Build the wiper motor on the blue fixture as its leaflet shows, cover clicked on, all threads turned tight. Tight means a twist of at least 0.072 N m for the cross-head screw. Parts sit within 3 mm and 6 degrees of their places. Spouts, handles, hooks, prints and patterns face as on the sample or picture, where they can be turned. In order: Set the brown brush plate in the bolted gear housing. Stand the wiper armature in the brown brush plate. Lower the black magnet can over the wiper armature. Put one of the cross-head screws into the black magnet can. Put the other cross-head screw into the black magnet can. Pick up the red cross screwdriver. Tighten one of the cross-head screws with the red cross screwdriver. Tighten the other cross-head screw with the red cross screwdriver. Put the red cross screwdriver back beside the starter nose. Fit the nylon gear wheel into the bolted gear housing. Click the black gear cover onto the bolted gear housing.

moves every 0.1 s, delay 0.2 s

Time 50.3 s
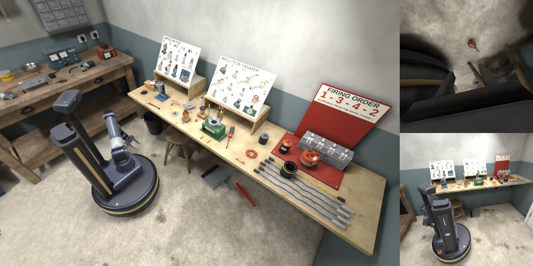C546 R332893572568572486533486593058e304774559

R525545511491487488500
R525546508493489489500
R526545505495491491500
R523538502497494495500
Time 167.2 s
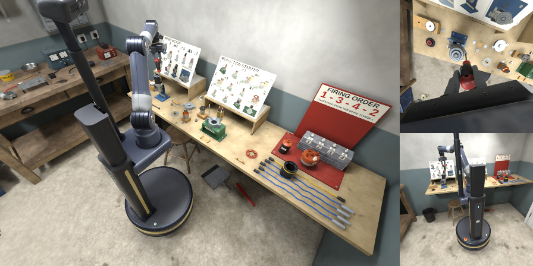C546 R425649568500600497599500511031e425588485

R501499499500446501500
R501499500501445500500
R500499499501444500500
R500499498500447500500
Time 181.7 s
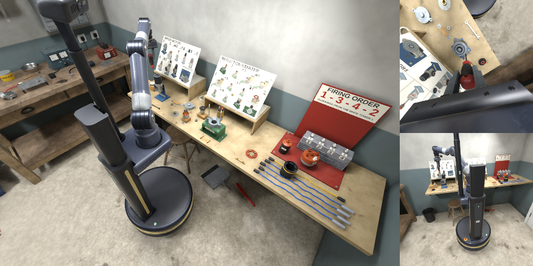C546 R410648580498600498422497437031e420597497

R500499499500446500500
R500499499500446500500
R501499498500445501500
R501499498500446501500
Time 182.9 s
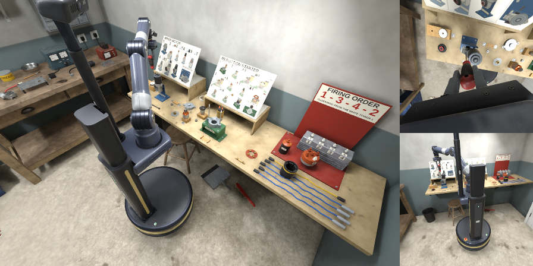C546 R410648580500600497600500502031e419597498

R500499499500446500500
R500499498500446500500
R501499498500445500500
R501499499500445501500
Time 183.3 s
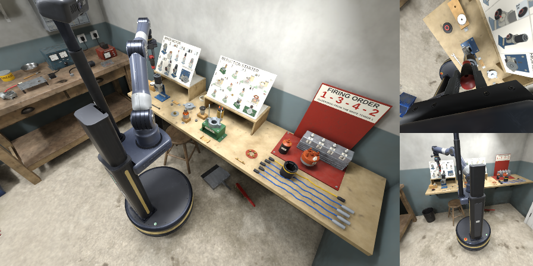C546 R410648580501600498566501575031e419597497

R500499499500446501500
R500499499500452500500
R500499499501461500500
R500501499501477500500
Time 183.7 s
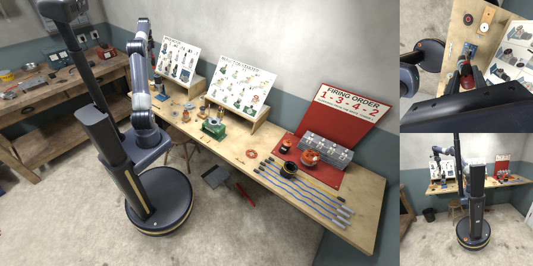C546 R410648580500600499491501600031e419597497

R501503498500496500500
R500503498500517500500
R500501499500535500500
R500501499500546500500
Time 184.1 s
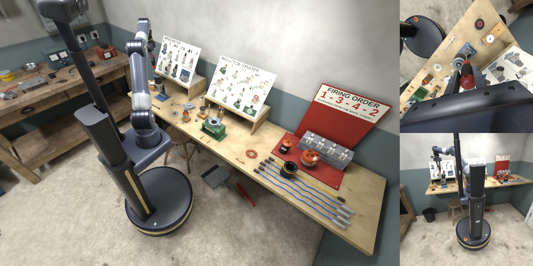C546 R410649580500600499468500595031e419596497

R501501499500552500500
R501501499500555500500
R501501499500556500500
R500501498500556500500
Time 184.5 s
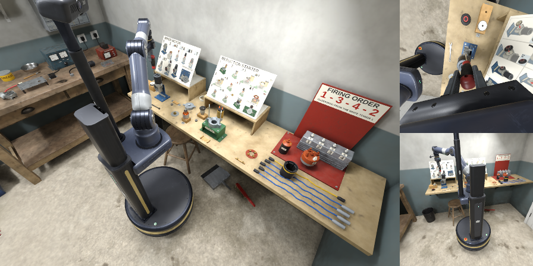C546 R410649580500600499537501593031e419597497

R500501498500556500500
R500501499500555500500
R501501499500555500500
R501501499500555500500
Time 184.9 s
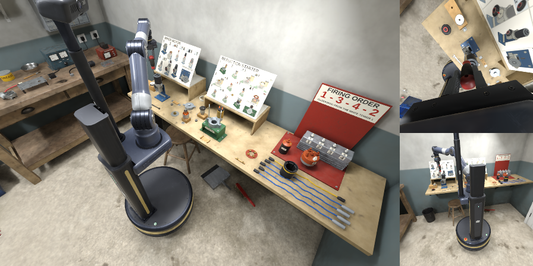C546 R410649580501600498593500535031e419597498

R501501499500555500500
R500501499500555500500
R500501499500555499500
R500501499500555499500
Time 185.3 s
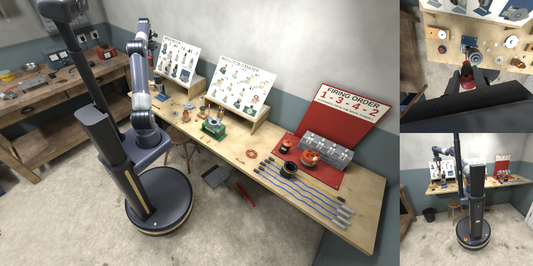C546 R410649580500600497589499455031e419598498

R501501498501555500500
R501501498501556500500
R501501499500556500500
R501501500500555499500
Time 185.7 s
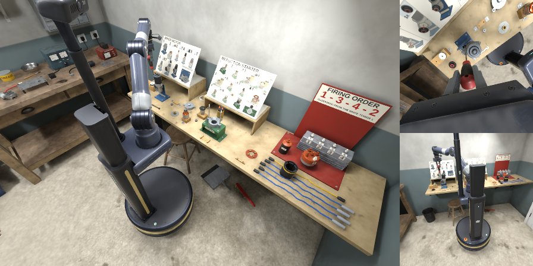C546 R410649580499600497528498404031e419597498

R501501499500556499500
R501501499500554499500
R501501499500554500500
R501501499500548500500
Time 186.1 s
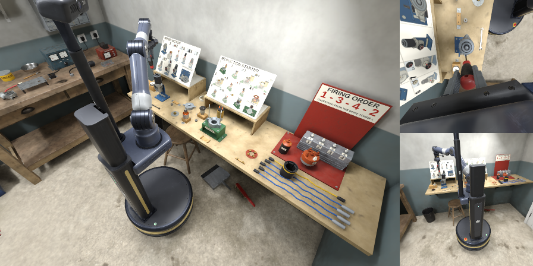C546 R410649580498600498457497410031e420597498

R501501499500540499500
R500501499500523499500
R501501499500509500500
R501501499500502500500
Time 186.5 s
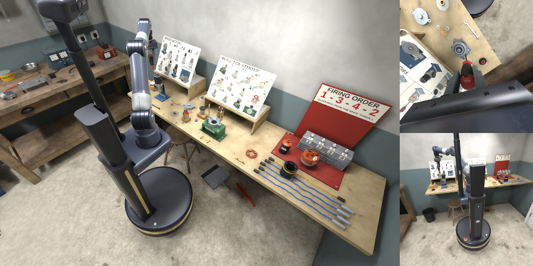C546 R410649580498600499407498463031e420597497

hold
R500500498
R501498498
R501497499500498500500
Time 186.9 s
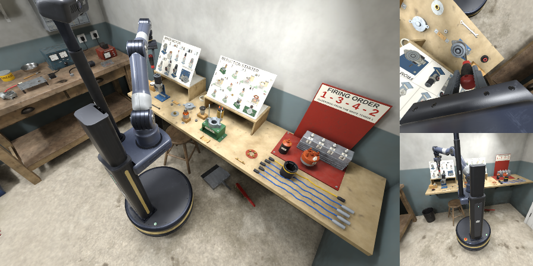C546 R410649580498600499406497466031e420597497

R501496499500484500500
R500498499500468500500
R500498498500456500500
R500499498500449500500
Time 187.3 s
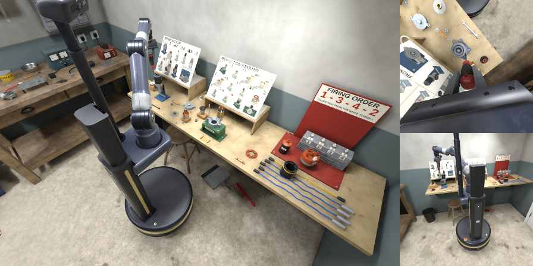C546 R410648580498600498413497451031e420597498

R500499498500446500500
R501499498500445500500
R501499499500446500500
R501499499500446500500
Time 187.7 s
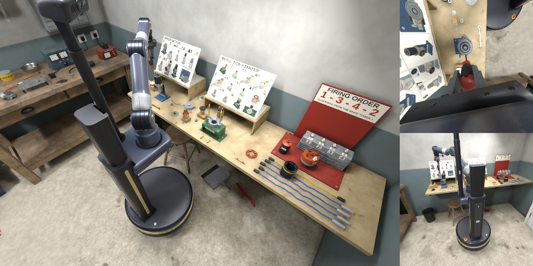C546 R410648580499600497472497404031e419597498

R500499499500445501500
R500499498500445501500
R501499498500445500500
R501499499500445500500
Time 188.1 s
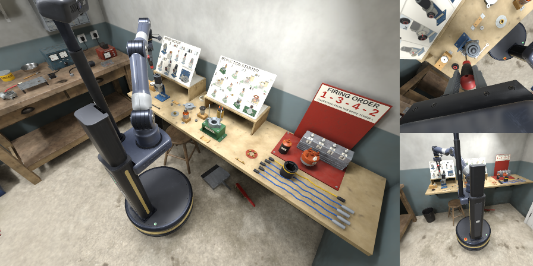C546 R410648580499600497552498414031e419598498

R500499499500446500500
R500499499500445500500
R500498498500446500500
R501499499500446501500
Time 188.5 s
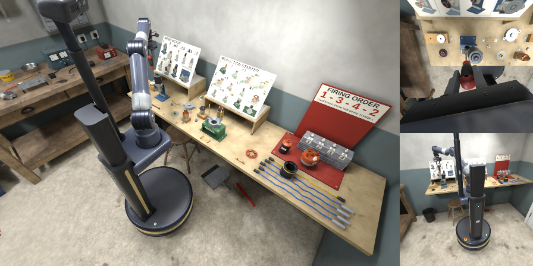C546 R410648580500600497598499482031e419598498

R501499499500445501500
R501499499500445500500
R500499498501445500500
R500499498500445500500
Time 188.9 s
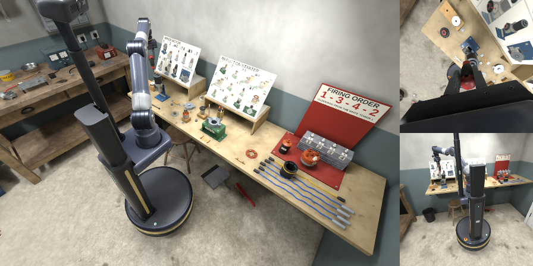C546 R411648580500600498580501560031e419597498

R500498498500445500500
R500499499500446500500
R500499499500452500500
R501499499500461500500
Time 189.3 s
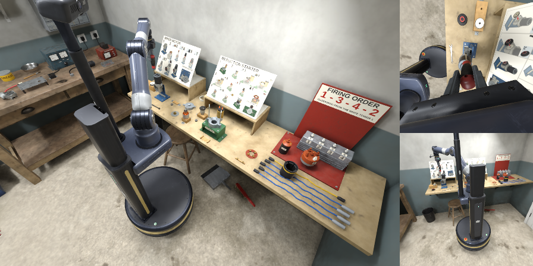C546 R410648580500600499510501599031e419597497

R501501499501478500500
R500503498501495500500
R500503498500517500500
R500502499500535500500
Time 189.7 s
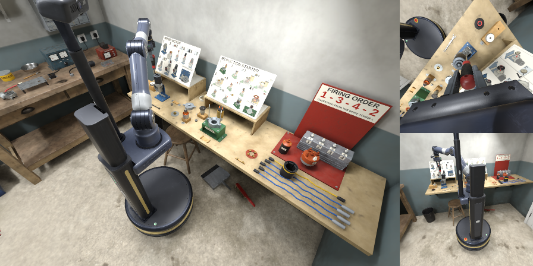C546 R410649580500600499464500593031e419596497

R501502499500547500500
R501502499500552500500
R501501499500555500500
R501501499500556500500
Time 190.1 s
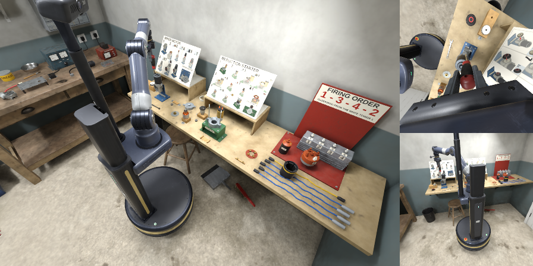C546 R410649580501600499517501599031e419597497

R500501499500555500500
R500501499500556500500
R500501499500556500500
R501501499501555500500
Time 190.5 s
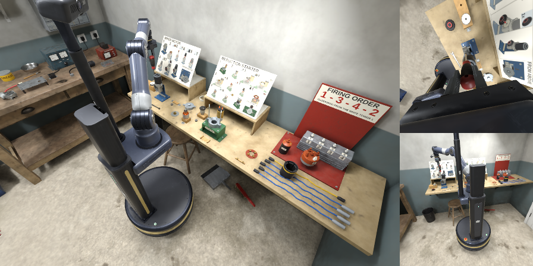C546 R410649580501600498584501554031e419597498

R501501498501555500500
R501501499501556500500
R501501499500555500500
R501501499500556500500
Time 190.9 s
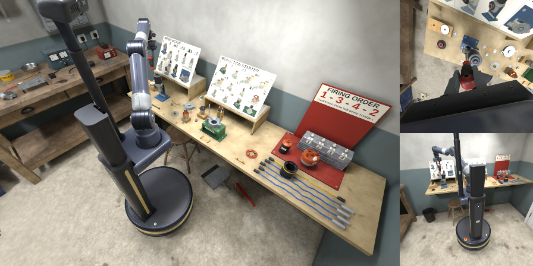C546 R410649580500600497597499475031e419597498

R500501499500556499500
R500501499500556499500
R501501499500555499500
R501501499500556500500
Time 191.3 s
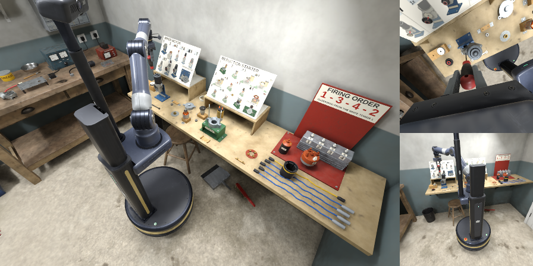C546 R410649580499600497555498417031e419598498

R501501499500555500500
R501501499500555499500
R501501499500555499500
R501501498500555499500
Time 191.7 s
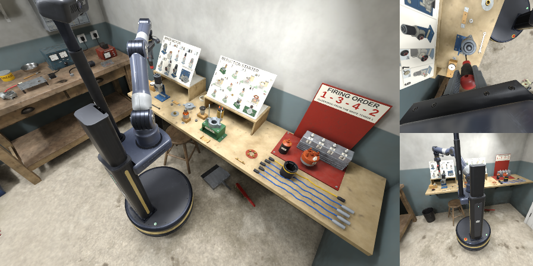C546 R410649580498600497467497406031e420597498

R501501498500548499500
R501501499500539499500
R501501499500524499500
hold
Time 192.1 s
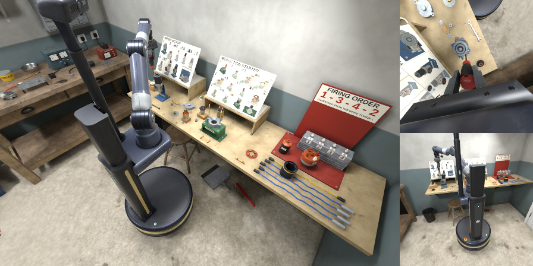C546 R410649580498600499411497454031e420597497

hold
hold
R501499499
R501497499500498500500
R501496498500485500500
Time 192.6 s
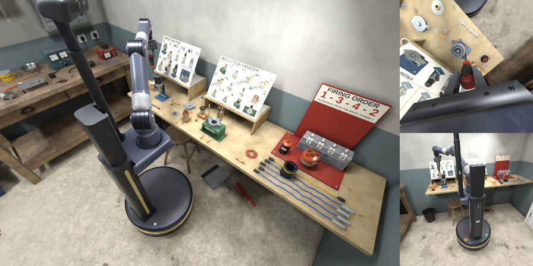C546 R410649580498600499406498466031e420597497

R500497498500469499500
R500498499500456500500
R500499499500448500500
R501499498500446500500
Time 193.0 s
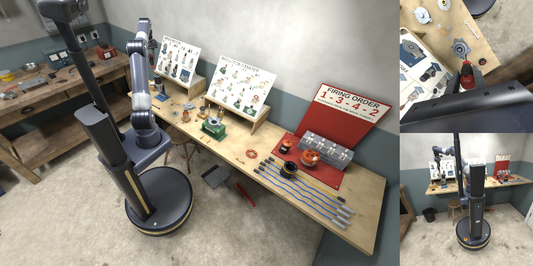C546 R410648580499600498422498437031e419597498

R500499498500445500500
R500499498500446501500
R501499498500446501500
R501499499500446500500
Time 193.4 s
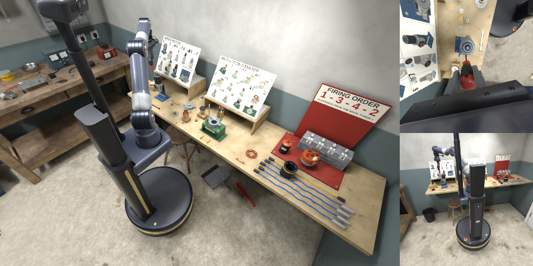C546 R410648580499600497493497400031e419597498

R501499499500445500500
R500499499500446500500
R500499499500445500500
R500499499500445500500
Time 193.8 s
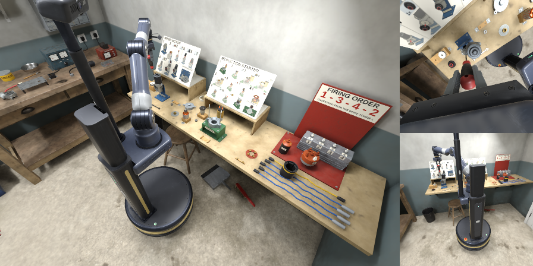C546 R410648580499600497568498427031e419598498

R501499498500445500500
R501499498500446500500
R500499499500445500500
R500499499500445500500
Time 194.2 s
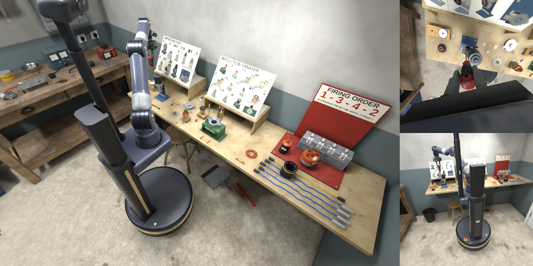C546 R410648580501600497600499502031e419597498

R501499498500446500500
R501498498500446500500
R500498499500446500500
R500499499500445501500
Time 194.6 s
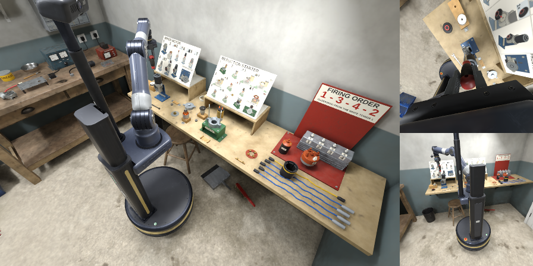C546 R410649580501600498566501575031e419597497

R500499499500447501500
R501499499500453500500
R500499499500460500500
R500502499500477500500
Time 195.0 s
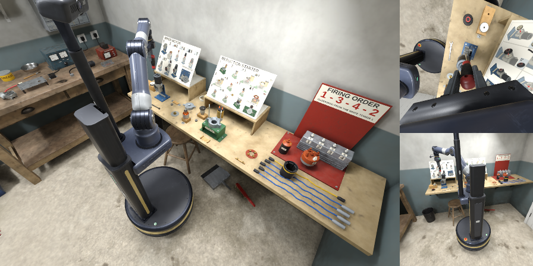C546 R410648580500600499491501600031e419597497

R500503498501495500500
R500502498500517500500
R501501498500535500500
R501501499500547500500
